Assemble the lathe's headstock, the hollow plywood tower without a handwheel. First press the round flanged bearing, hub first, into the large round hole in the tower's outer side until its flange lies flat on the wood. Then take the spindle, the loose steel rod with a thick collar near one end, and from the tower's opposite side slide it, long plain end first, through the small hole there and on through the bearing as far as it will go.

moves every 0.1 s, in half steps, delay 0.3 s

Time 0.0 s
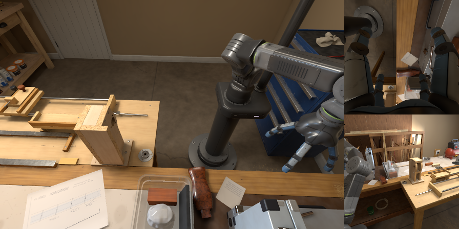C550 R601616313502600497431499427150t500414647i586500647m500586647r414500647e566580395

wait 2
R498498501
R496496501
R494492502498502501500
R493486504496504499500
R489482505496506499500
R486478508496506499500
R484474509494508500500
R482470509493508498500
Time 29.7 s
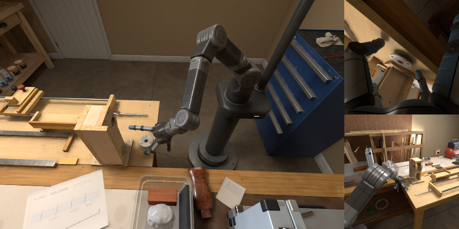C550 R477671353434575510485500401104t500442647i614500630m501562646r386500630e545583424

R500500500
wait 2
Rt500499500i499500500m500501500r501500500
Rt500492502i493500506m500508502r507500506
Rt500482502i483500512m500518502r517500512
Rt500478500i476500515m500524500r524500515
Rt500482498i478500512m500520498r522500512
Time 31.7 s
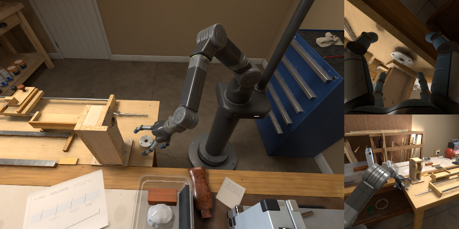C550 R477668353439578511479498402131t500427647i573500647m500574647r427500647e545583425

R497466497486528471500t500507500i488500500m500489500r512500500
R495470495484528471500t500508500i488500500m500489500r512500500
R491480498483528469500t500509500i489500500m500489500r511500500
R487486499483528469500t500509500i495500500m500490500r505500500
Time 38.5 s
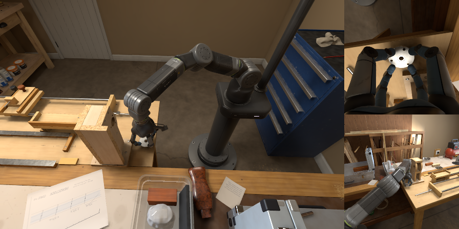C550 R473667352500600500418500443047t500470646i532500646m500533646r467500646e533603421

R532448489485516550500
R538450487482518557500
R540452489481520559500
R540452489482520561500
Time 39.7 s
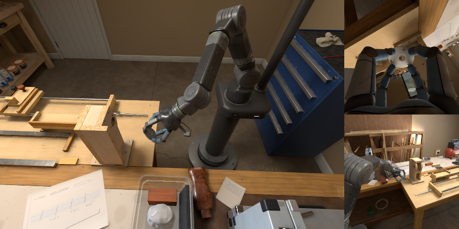C550 R484644347430571490434431471047t500470646i532499646m500533646r467500646e564566430

R492444486480518564500
R492446486480518564500
R492448486482518561500
R492454488483516552500
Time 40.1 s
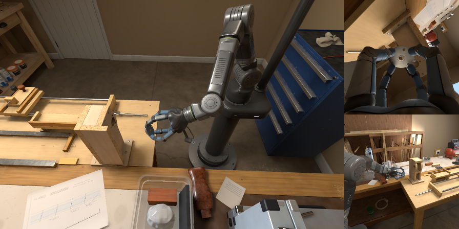C550 R484636345410543493458411484047t500470646i532499646m500533646r467500646e569565425

R495462489485514544500e468532461
R496476493491508529500
hold
hold
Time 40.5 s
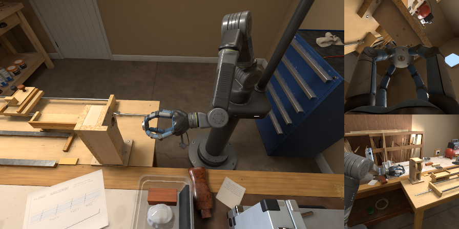C550 R482627344401513499487401496047t500470646i532499646m500533646r467500646e565569418

R500498500
hold
hold
hold
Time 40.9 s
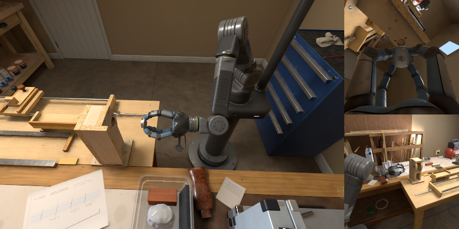C550 R482624343400500502500400500047t500470646i532499646m500533646r467500646e562571415

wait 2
R486498502
R471498502
R451500503
R438500502
R428500503
R422500503
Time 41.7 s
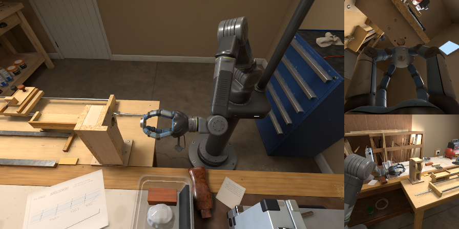C550 R481623343400500503500400500047t500470646i532499646m500533646r467500646e562572415

R420500503
R424500502e469524502
R434500502e472522504
R445500503
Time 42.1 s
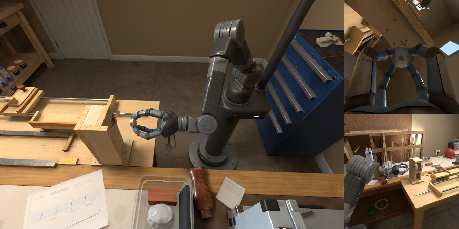C550 R471624343400500503500400500047t500470646i532499646m500533646r467500646e559574414

R459498501
R469500502
R479498500
R485498500
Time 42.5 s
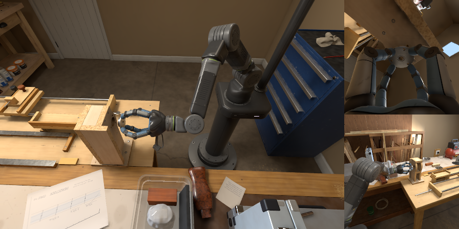C550 R460624344400500503500400500047t500470646i532499646m500533646r467500646e554577414

R487498499
R489500499
hold
R494500500
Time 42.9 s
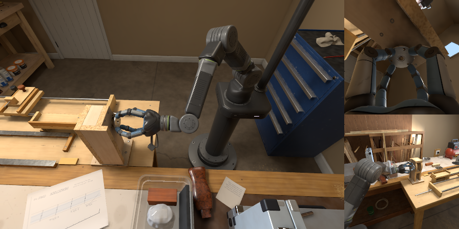C550 R456624344400500503500400500047t500470646i532499646m500533646r467500646e553579414

R494500502
hold
R495500504
hold
R495502504
hold
R494502502
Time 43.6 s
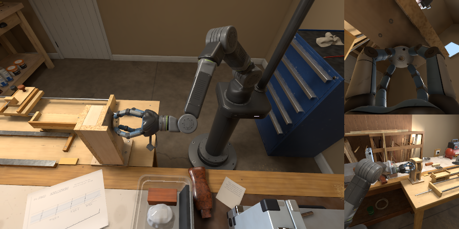C550 R455623344400500502500400500047t500470646i532499646m500533646r467499646e552579414

hold
R494500500
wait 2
R494498502
R495498504
hold
R495500504
hold
R492502502
R488500503
R486500502
R484500502
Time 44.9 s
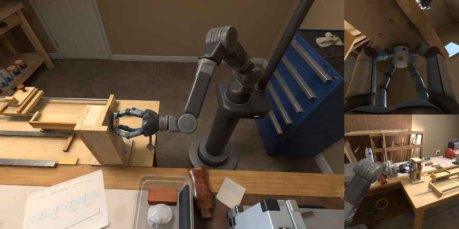C550 R455623344400500502500400500047t500470646i532499646m500532646r467499646e553579414

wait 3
R490500503
R496500501
hold
hold
R496500499
R494498500
R494498502
hold
R495498504
hold
hold
R495500505
hold
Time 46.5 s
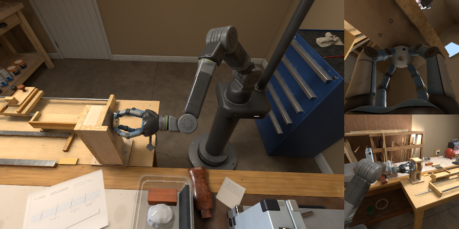C550 R455623344400500502500400500047t500470646i532499646m500532646r467499646e553579414

R495502505
R495504504
R494504502
hold
R494504500
R496502499
R495502497
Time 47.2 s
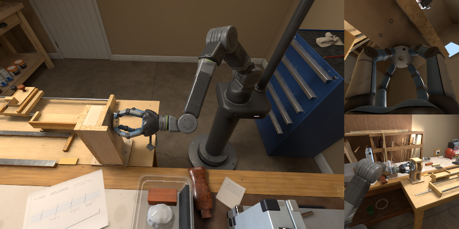C550 R455624344400500502500400500047t500470646i532499646m500533646r467499646e553579414

R495500497
R495498497
hold
R494496500
R494496502
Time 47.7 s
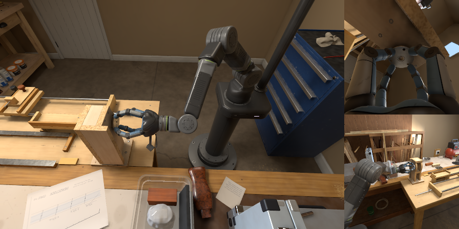C550 R455624344400500503500400500047t500470646i532499646m500533646r467499646e553579414

R495496504
hold
R495498505
R495500505
R495502505
hold
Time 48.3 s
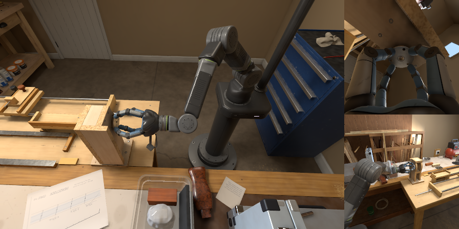C550 R455623344400500502500400499047t500470646i532499646m500532646r467499646e553579414

R495504504
R494504502
hold
R496504499
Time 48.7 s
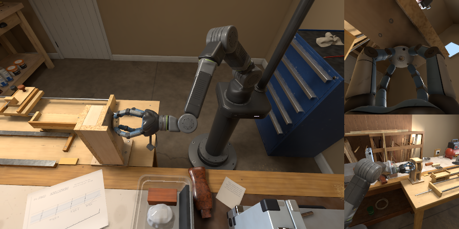C550 R455623344400500502500400500047t500470646i532499646m500532646r467499646e553579414

R495504497
R495502495
R495500495
R495498497
R493496498
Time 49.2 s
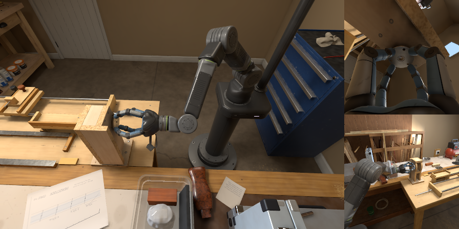C550 R455624344400500502500400500047t500470646i532499646m500533646r467499646e553579414

R492498500
R488500501
R486500502
R484500502
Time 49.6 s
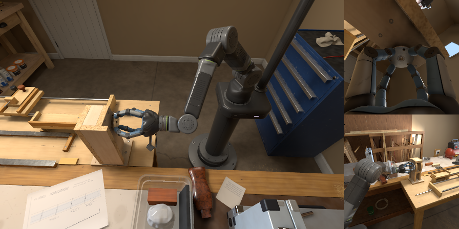C550 R455624344400500503500400499047t500470646i532499646m500532646r466499646e553579414

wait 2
R490500503
R496500501e493504506
R498500499
R497500497
R495498497
R495496497
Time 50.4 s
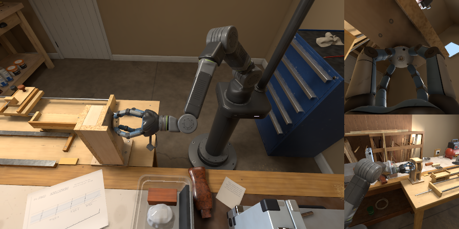C550 R455624344400500502500400500047t500470646i532499646m500532646r466499646e552579414

hold
R494494500
R494494502
R495494504
R495496505
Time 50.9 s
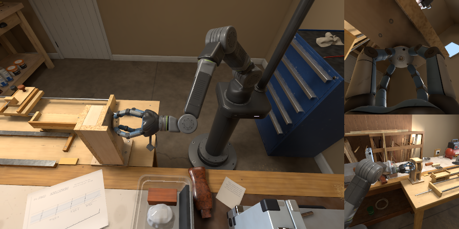C550 R455623344400500503500400499047t500470646i532499646m500532646r466499646e552579414

hold
R495498505
R495500505
R495502505
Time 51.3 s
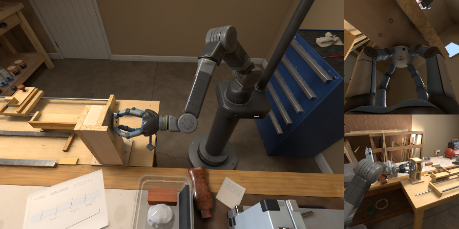C550 R455623344400501502499400499047t500469646i532499646m500532646r467499646e552579415

R495504505
R495506504
hold
R498506499
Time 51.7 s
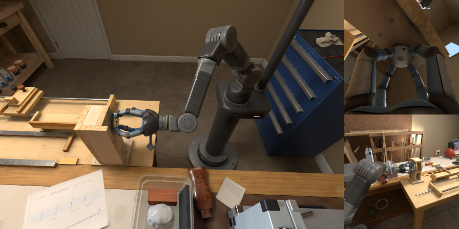C550 R455623344400500502500400500047t500469646i532499646m500532646r467499646e552579415

hold
R497506497
R498504494499500498500
R498502494
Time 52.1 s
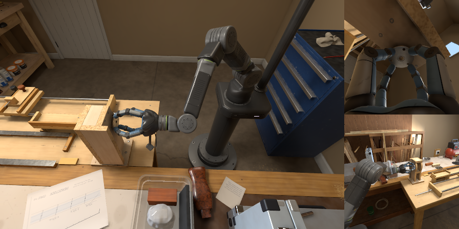C550 R454624344400500502500400500047t500470646i532499646m500532646r467499646e552579415

R498500492
R498498492
hold
R498496494
